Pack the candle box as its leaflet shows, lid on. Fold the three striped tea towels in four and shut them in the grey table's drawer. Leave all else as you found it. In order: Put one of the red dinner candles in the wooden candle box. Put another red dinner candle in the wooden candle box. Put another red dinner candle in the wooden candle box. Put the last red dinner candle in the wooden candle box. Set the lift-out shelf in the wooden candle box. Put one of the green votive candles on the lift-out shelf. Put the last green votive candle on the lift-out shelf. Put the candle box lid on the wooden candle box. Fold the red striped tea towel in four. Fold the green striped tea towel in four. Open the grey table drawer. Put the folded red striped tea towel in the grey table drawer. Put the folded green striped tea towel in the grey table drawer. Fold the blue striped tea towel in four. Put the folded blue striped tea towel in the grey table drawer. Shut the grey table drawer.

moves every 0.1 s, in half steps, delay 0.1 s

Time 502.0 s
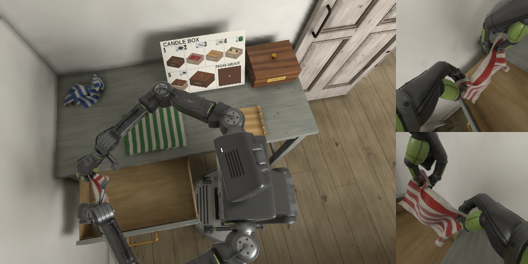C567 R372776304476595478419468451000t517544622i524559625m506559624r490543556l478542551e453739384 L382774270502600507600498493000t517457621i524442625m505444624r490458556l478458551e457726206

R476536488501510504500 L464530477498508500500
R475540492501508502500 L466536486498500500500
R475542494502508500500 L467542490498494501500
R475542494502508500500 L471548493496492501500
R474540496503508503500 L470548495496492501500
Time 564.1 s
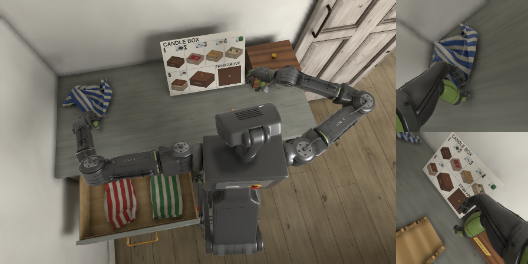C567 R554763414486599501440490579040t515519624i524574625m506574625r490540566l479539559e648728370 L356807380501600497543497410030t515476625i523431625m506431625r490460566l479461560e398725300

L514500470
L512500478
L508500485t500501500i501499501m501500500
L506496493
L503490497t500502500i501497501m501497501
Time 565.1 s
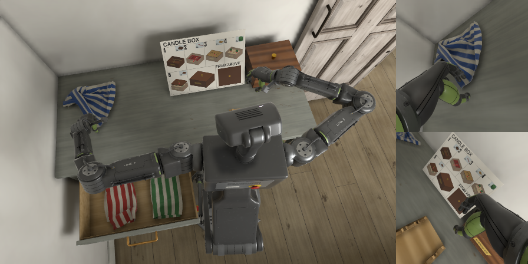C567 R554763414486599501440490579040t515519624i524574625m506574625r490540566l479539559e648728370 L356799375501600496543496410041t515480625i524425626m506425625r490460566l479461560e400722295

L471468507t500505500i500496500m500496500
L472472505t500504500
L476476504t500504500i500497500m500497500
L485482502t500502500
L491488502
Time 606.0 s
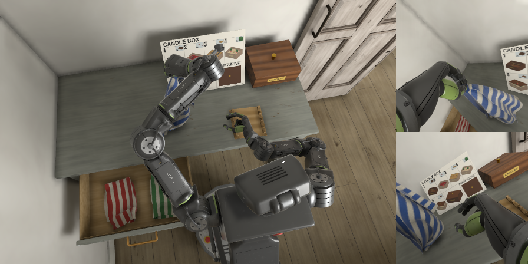C567 R523768369415541532536500593028t515526624i524569625m506569625r490540566l479539559e621784342 L467703389472595511582530451000t517457622i523443625m506446624r490457556l478459551e454678313

hold
hold
hold
hold
hold
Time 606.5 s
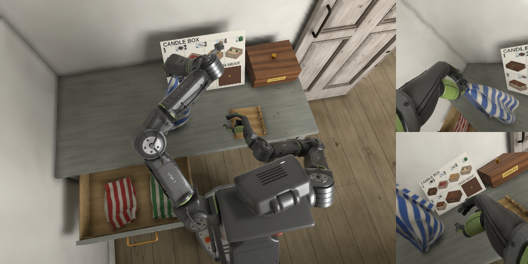C567 R523768369415541533536500593028t515526624i524569625m506569625r490540566l479539559e621784342 L467703389472595511582530451000t517457622i523443625m506446624r490457556l478459551e455678313

hold
hold
hold
hold
hold
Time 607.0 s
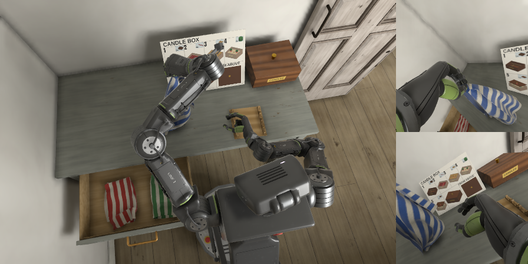C567 R523768369415541533536500593028t515526624i524569625m506569625r490540566l479539559e621784342 L467703389472595511582530451000t517457622i523443625m506446624r490457556l478459551e455678313

hold
hold
hold
hold
hold
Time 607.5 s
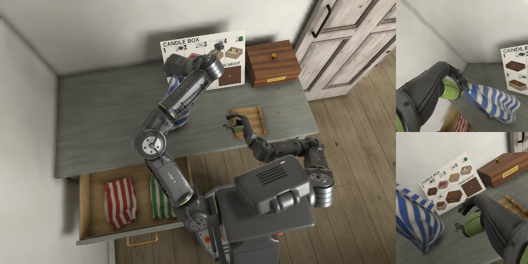C567 R523768369415541533536500593028t515526624i524569625m506569625r490540566l479539559e621784342 L467703389472595511582530451000t517457622i523443625m506446624r490457556l478459551e455678313

hold
hold
hold
hold
hold
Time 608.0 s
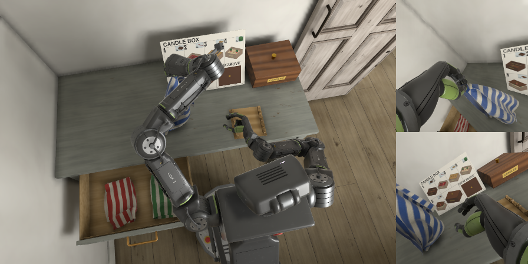C567 R523768369415541533536500593028t515526624i524569625m506569625r490540566l479539559e621784342 L467703389472595511582530451000t517457622i523443625m506446624r490457556l478459551e455678313

hold
hold
hold
hold
hold
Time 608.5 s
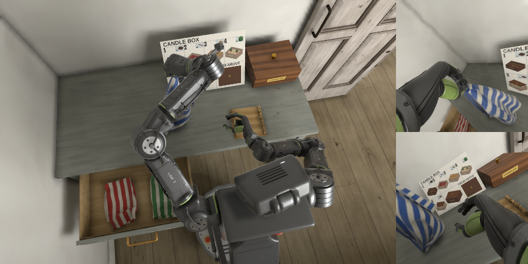C567 R523768369415541533536500593028t515526624i524569625m506569625r490540566l479539559e621784342 L467703389472595511582530451000t517457622i523443625m506446624r490457556l478459551e455678313

hold
hold
hold
hold
hold
hold
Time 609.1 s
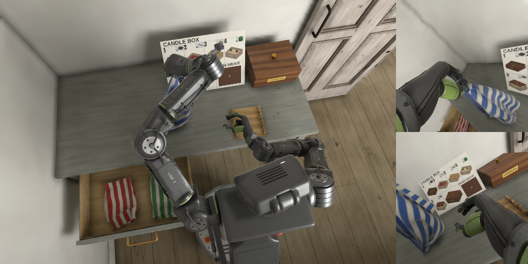C567 R523768369415541533536500593028t515526624i524569625m506569625r490540566l479539559e621784342 L467703389472595511582530451000t517457622i523443625m506446624r490457556l478459551e455678313

hold
hold
hold
R496498500
R490498503502502501500
R482498508502506501500
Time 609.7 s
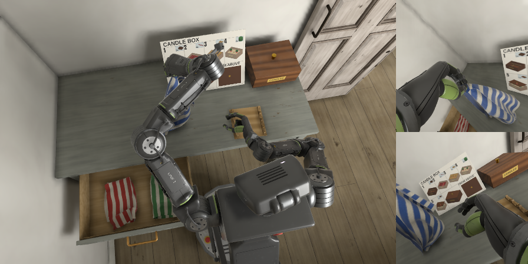C567 R522768369415541533536500593028t515526624i524569625m506569625r490540566l479539559e620784342 L467703389472595511582530451000t517457622i523443625m506446624r490457556l478459551e455678313

R471500512502508501500
R463498515502510501500e450502512 L499498497
R461498516501512503500e445500512
R460498518501512503500
R460500518500512500500
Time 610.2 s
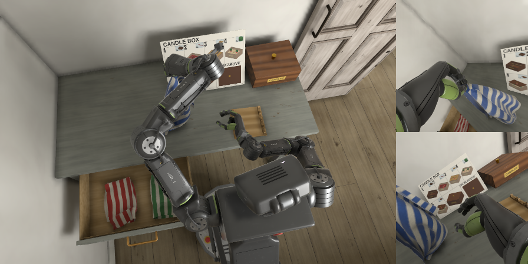C567 R513769374418539541544500590028t515526624i524569625m506569625r490540566l479539559e606786344 L467703389472595511582530451000t517457622i523443625m506446624r490457556l478459551e454678313

R460500518501512503500
R460500518501512503500
R460500518502512501500
R460498518502512501500e448492505
R462498519501512503500e451490504
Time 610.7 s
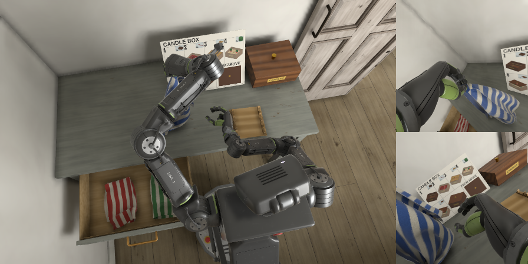C567 R501769380423538551554499584028t515526624i524569625m506569625r490540566l479539559e590785344 L467703389472595511582530451000t517457622i523443625m506446624r490457556l478459551e454678313

R462498519501512503500e451490499
R462500519501510503500e453490498
R461500521501506503500e459488500
R464500524500504500500e469478511
R467500528t500499500i500501500e476466521
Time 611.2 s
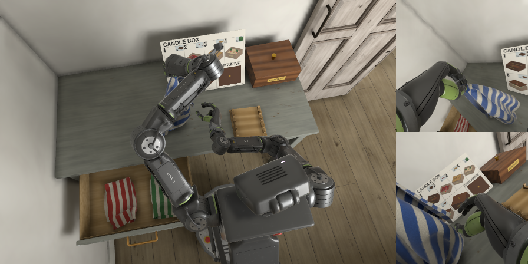C567 R490769387427536557562500579028t515526624i524569625m506569625r490540566l479539559e578781345 L467703389472595511582530451000t517457622i523443625m506446624r490457556l478459551e454678313

R467500528t500504500i500499500m500498500e479462524
R468500526t500499500i500501500m500501500e480462522
R471498523t500504500i500498500m500498500e482462518
R475496518t500499500i500501500m500500501e484462517
R484496513i500499500m500499500e488472513 L503498497
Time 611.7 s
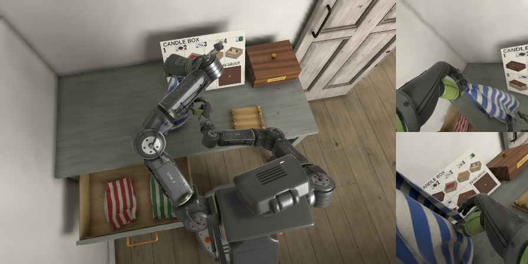C567 R481770394427536558562500578025t515528624i524568625m506568625r490540566l479539559e573771351 L467703389472595511582530451000t517457622i523443625m506446624r490457556l478459551e454678313

R491498507e494482508
Re498490506
hold
hold
hold
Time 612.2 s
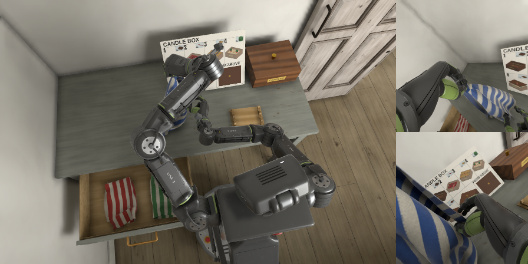C567 R479770396427537558562500579026t515526624i524568625m506567625r490540566l479539559e572768352 L467703389472595511582530451000t517457622i523443625m506446624r490457556l478459551e454678313

hold
hold
hold
hold
hold
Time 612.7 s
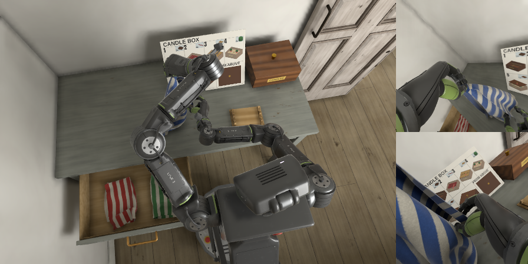C567 R479770396427537558562500579026t515526624i524568625m506567625r490540566l479539559e572768352 L467703389472595511582530451000t517457622i523443625m506446624r490457556l478459551e454678313

hold
hold
hold
hold
hold
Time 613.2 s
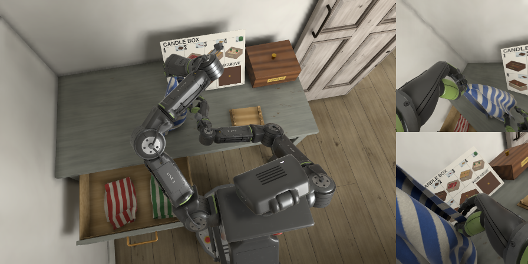C567 R479770396427537558562500579026t515526624i524568625m506567625r490540566l479539559e572768352 L467703389472595511582530451000t517457622i523443625m506446624r490457556l478459551e454678313

hold
R496498498t500501500i500499500m500499500
R492496499t500503500m500498500e492486503
Ri500496500m500497500e496486505
Rt500505499i500497500m500497499
Rt501514496i499493498m500493497r500500497l500500498
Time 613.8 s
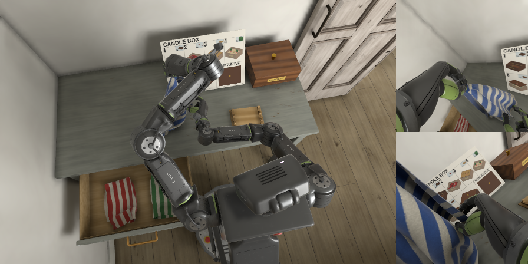C567 R477770396427537558562500578020t515529624i524565625m506565625r490540566l479539559e571767352 L467703389472595511582530451000t517457622i523443625m506446624r490457556l478459551e454678313

Rt500502500i500499500m500499500r500500501l500501500
Rt500506498i500497499m500497499r500500499l500501499
Rt499495502i500502501m500502501r500500501l500500501
Rt501506498i499496499m500496499r500500499l500500499
Rt502514495i499492498m500493498r500500497l500500498
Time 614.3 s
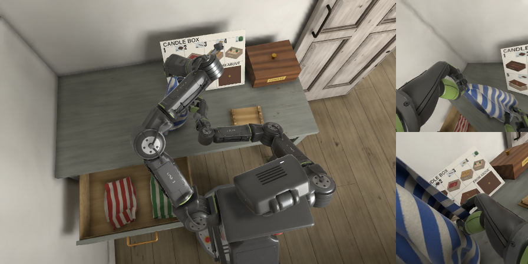C567 R477770396427537558562500579011t515535623i523562625m506561624r490540565l479539558e571767353 L467703389472595511582530451000t517457622i523443625m506446624r490457556l478459551e454678313

Rt502519493i499490497m499490497l501500497
Ri499493498r500500497l501501498
Rt501512496i499493498m500494498r500500497l501501498
Rt501512495i499492497m500494497l500500498
Ri499491497m500494497r500500497l500500498
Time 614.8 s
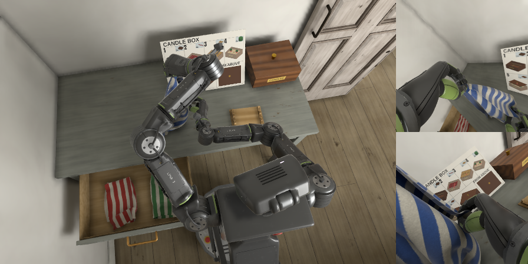C567 R477770396427537558562500579000t518545620i523558624m506555623r490540560l479540555e571767353 L467703389472595511582530451000t517457622i523443625m506446624r490457556l478459551e454678313

Rt500513495i499490497m500493498l500500498
Rm500494498r500501498l500501498
Rt500514494i498489496m500494497r500501498l500501498
Rt500515493i498488496m499493497
Rr499501499l500501499
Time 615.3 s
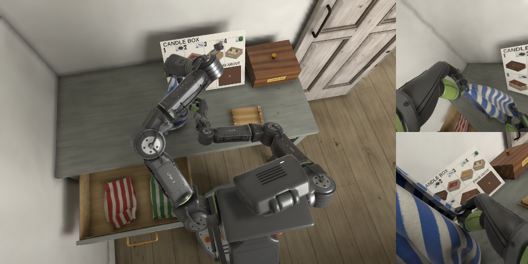C567 R477770396427537558562500579000t518545621i524557625m506552622r491541557l478541552e571767353 L467703389472595511582530451000t517457622i523443625m506446624r490457556l478459551e454678313

hold
Ri497488496m500494497r499501499
Rt500516493m500494497r500502499
hold
Ri498488495m500494497
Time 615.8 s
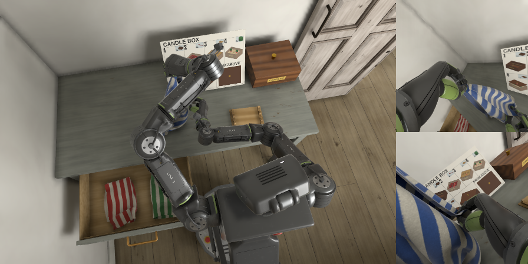C567 R477770396427537558562500579000t518545621i523557625m505551623r490543556l478542551e571767353 L467703389472595511582530451000t517457622i523443625m506446624r490457556l478459551e454678313

Ri498487495m500493497
hold
Rt500517492
hold
hold
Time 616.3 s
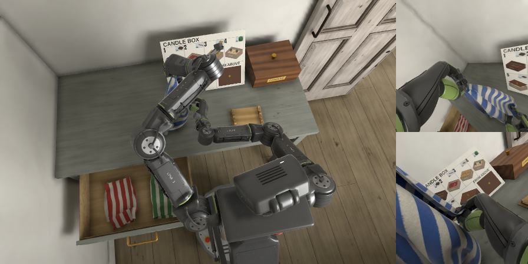C567 R477770396427537558562500579000t518545622i524556625m506551623r490543556l478542551e571767353 L467703389472595511582530451000t517457622i523443625m506446624r490457556l478459551e454678313

R506494496500498500500e506492507 L500498496
R511490494501496498500e514484514 L497498492502504501500e493494486
R518482492500492494500 L491498485503510499500e481492473
R526472489499488491500 L487500479503514499500e468496467
R532466485499484491500 L484502476504516500500e458504466
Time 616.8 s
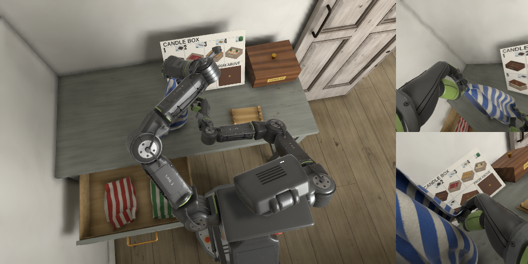C567 R481767394425540553557498582000t518545622i524556625m506550623r490543556l478542551e576763356 L465704387473595514579530446000t517457622i523443625m506446624r490457556l478459551e450677307

R535462484500482489500 L480502475507518499500e451510462
R537462485500482489500i497487495 L478502474505520498500
R536462487500482489500 L478500474505520498500
R536462487500482489500 L480500475505520498500
R535464484500484489500 L480502475505520498500
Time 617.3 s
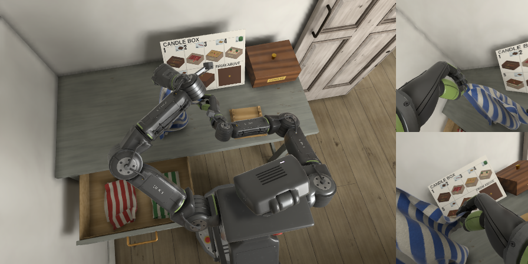C567 R490757390422548540542492591000t518545622i524556625m506550623r490543556l478542551e589758361 L458705381478595524568532434000t517457622i523443625m506446624r490457556l478459551e436681296

R532466485500484489500 L481502477504518500500
R527472487499486491500e535474510 L484500481504514500500
R520478493500490494500 L491500485503510499500
R515486495500494496500 L496498490503506499500
hold
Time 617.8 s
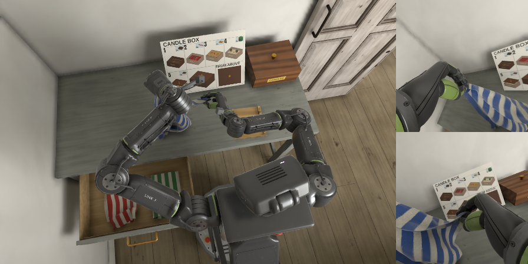C567 R496751387422554531531490595000t518545622i524556625m506550623r490543556l478542551e597752363 L454705377482594530560534428000t517457622i523443625m506446624r490457556l478459551e428687289

hold
L503498499
hold
hold
hold
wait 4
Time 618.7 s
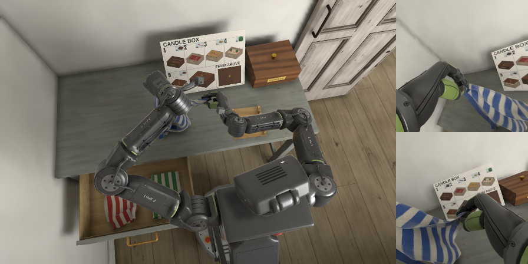C567 R496751387422554531531490595000t518545622i524556625m506550623r490543556l478542551e597752363 L454706377482594530560534428000t517457622i523443625m506446624r490457556l478459551e428687288

hold
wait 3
R504490495501500498500 L502496494500502500500
R505482493502498496500 L499494491500504500500
R507472488503496493500 L495492487502506501500
R511460485505494489500 L490490483503508499500
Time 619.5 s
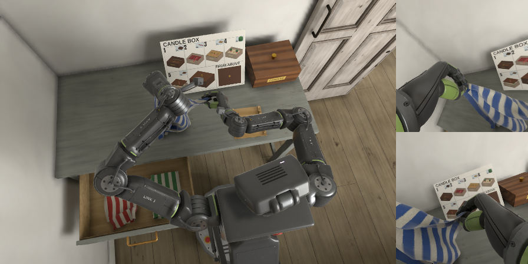C567 R496749386423556531530489595000t518545622i524556625m506550623r490543556l478542551e597750364 L454705376483594530558534426000t517457622i523443625m506446624r490457556l478459551e426688287

R514450482505494487500 L488488478503510497500
R515444478504492484500e501448509 L486486475505512498500
R514442477505492483500e499442508 L486486475505512498500
R515442478507492483500e500446504 L485486474503512499500
R515442478507492483500 L484484476503512499500e480526475
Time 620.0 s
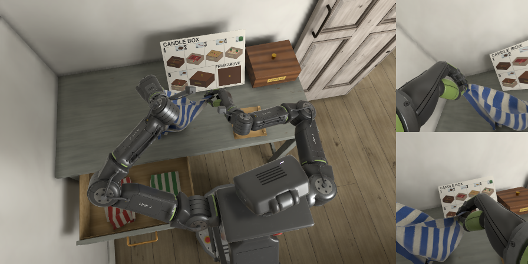C567 R500735381429565529521480596000t518545622i524556625m506550623r490543556l478542551e596736366 L449703370488593535551536422000t517457622i523443625m506446624r490457556l478459551e420694278

R515444480505492483500 L486486477505512498500
R514444477505492483500 L486490477503512497500
R514438477506492485500 L486482475505512498500
R514444477506492485500e502440494 L489484474505512498500
R512444477507492483500e509420489 L491484475503512497500
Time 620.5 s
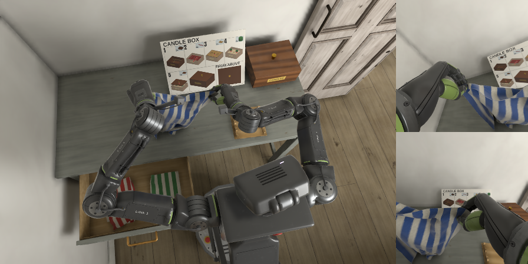C567 R503720375438573527510472596000t518545622i524556625m506550623r490543556l478542551e596722365 L445699364494591540543538418000t517457622i523443625m506446624r490457556l478459551e416702271

R511442479507494483500e503424486 L493484475502512496500
R509442478508496486500e501430483 L493484475502510496500
R505442476507496488500e503426477 L493482475502510496500
R505442476507496488500e505424472 L494482474502510496500
R505440476508496486500e504428469 L495480474502510494500
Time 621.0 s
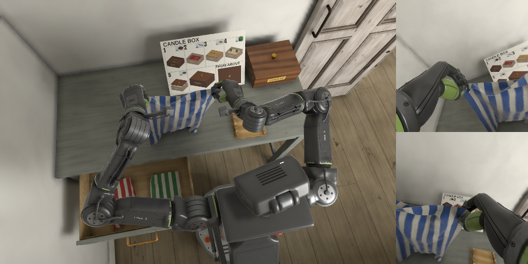C567 R505705369448580530501465594000t518545622i524556625m506550623r490543556l478542551e597701359 L442695358502591542535539415000t517457622i523443625m506446624r490457556l478459551e414707266

R505442476508494486500e504430465 L497480475502510494500
R505444476507494488500e504434463 L497482475502510496500
R505442476509496489500e503436460 L497482475502510496500
R505448478507496488500e503444460 L499482476502508496500
R505456483506496490500e498460469 L498486478502508496500
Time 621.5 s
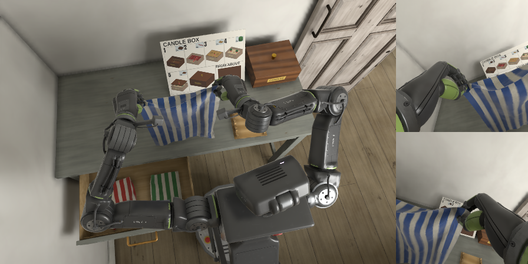C567 R506690363457583534492458591000t518545622i524556626m506550623r490543556l478542551e599683349 L441691351510590543529539412000t517457622i523443625m506446624r490457556l478459551e413710263

R505468487505498493500e495478481 L500490485
R503480493 L501492492501502498500
R503490497501498498500 L503494497500502500500
hold
hold
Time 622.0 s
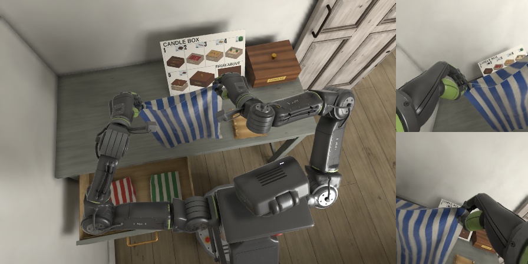C567 R507684361461585536487457589000t518545622i524556626m506550623r490543556l478542551e598680346 L440689348513589543526539412000t517457622i523443625m506446624r490457556l478459551e413711262

L503498499
hold
hold
hold
hold
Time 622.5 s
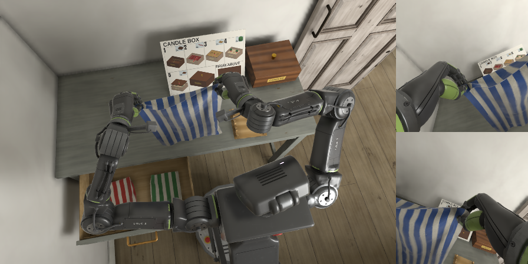C567 R507684361461585536487457589000t518545622i524556626m506550623r490543556l478542551e598680346 L440689348513589543526539412000t517457622i523443625m506446624r490457556l478459551e413711262

hold
hold
hold
hold
hold
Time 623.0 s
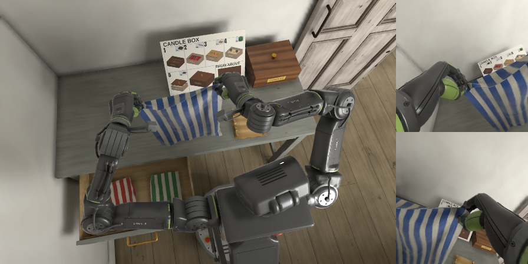C567 R507684361461585536487457589000t518545622i524556626m506550623r490543556l478542551e598680346 L440689348513589543526539412000t517457622i523443625m506446624r490457556l478459551e413711262

hold
hold
hold
hold
hold
hold
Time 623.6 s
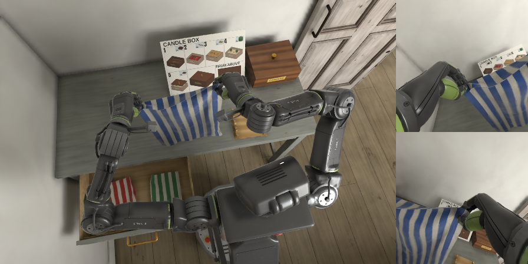C567 R507684361461585536487457589000t518545622i524556626m506550623r490543556l478542551e598680346 L440689348513589543526539412000t517457622i523443625m506446624r490457556l478459551e413711262

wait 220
R503500497
R504502495 L502500494502500501500
R506506492 L503502488503502499500
R506516485500502500500e504490491 L502506479504504500500
R506524479e509482484 L501512470506506500500
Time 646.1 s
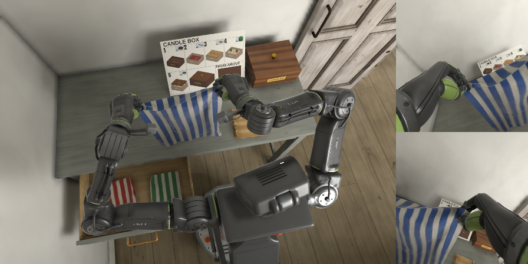C567 R507687360461585536488457589000t518545622i524556626m506550623r490543556l478542551e599679346 L440690346514588545525540412000t517457622i523443625m506445624r490457556l478459551e413714260

R506528474501500498500e506488490 L500520468506508500500
R509534473501500498500e499496497 L501524472504506500500
R508538480501502498500 L501528487
R506540490 L500530504
R503538503 L499530519
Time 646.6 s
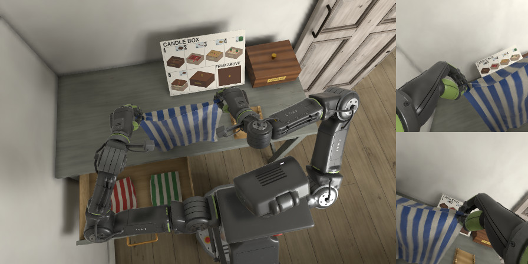C567 R508697354462585537488456589000t518545622i524556626m506550623r490543556l478542551e600678345 L440698342516587547521544413000t517457622i523443625m506445624r490457556l478459551e411724255

R500534515 L499526530
R498528527 L496520537
R496522537 L495518539
R496518542 L495518539
R495520539 L496520537
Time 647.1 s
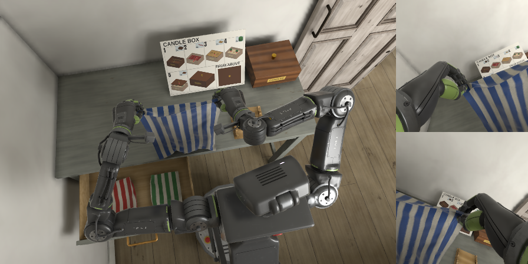C567 R507704362463585537488456589000t518545622i524556626m506550623r490543556l478542551e600684350 L438704352516587547521543412000t517457622i523443625m506445624r490457556l478459551e411724257

R495520539 L496520537
R495522539 L496522537
R496524537 L496524535
R496526535 L497524533
R496526535 L495524533
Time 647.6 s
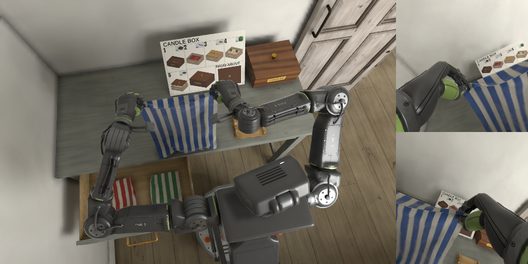C567 R505711373463585537488456589000t518545622i524556626m506550623r490543556l478542551e600690354 L436711362516587547521543412000t517457622i523443625m506446624r490457556l478459551e411723260

R496526535 L495526533
R497528533 L496526531
R497528533 L496526531
R497526533 L498526532
R497526533 L497526533
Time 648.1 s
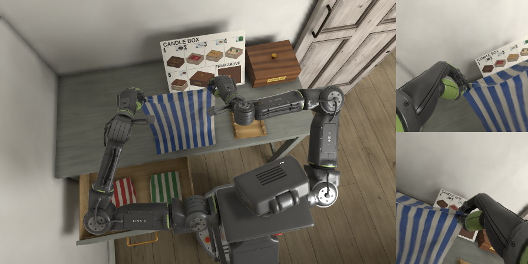C567 R503720384463585537488456589000t518545622i524556626m506550623r490543556l478542551e600697358 L434719372516587546521543412000t517457622i523443625m506446624r490457556l478459551e411722263

R497528533 L495526533
R495530533 L496528531
R495530533 L497528529503500499500
R496530531 L497528529
R497530529 L497530529500500500500
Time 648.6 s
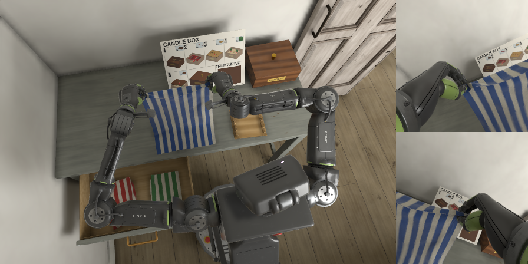C567 R501728393463585537488456589000t518545622i524556626m506550623r490543556l478542551e599704361 L432728381516587547521543413000t517457622i523443625m506446624r490457556l478459551e411721267

R497532529e495518507 L499530528
R497534529 L498530527
R497532529 L496530526
R497532529 L497532529
R497532529 L497530529
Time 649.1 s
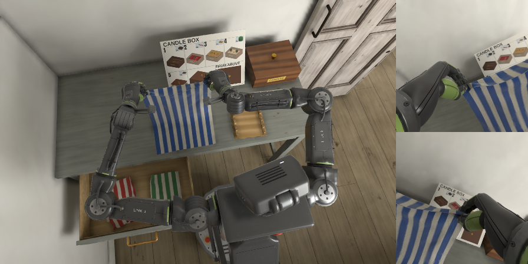C567 R499738402463585537488456589000t518545622i524556626m506550623r490543556l478542551e598710363 L431737390516587547521543412000t517457622i523443625m506446624r490457556l478459551e411720273

R497534529 L498530527
R499532530 L498532527
R498532527e492518503 L498532527
R497532529 L498530527
R497532529500500500500 L498530527
